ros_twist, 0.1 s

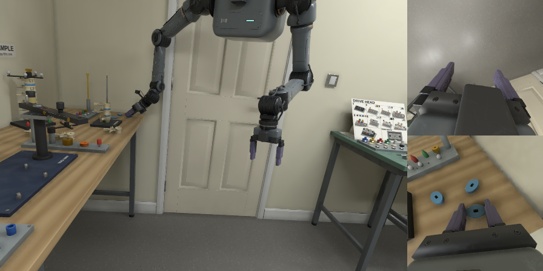R 121 -692 839, 28 -71 -64, -93 -36 0, 43. L 273 301 884, 0 11 -99, -5 -99 -11, 94. Base. Camera 1137 565 1213, -80 -52 -29, -57 82 11

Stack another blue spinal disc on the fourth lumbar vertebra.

right_twist: {linear: {x: 0.036, y: 0.018, z: 0.130}, angular: {x: 0.00, y: 0.00, z: 0.00}}
right_gripper: {position: 0.033}
left_twist: {linear: {x: 0.000, y: 0.000, z: 0.000}, angular: {x: 0.00, y: 0.00, z: 0.00}}
left_gripper: {position: 0.094}
cmd_vel: {linear: {x: 0.000, y: 0.000}, angular: {z: 0.00}}
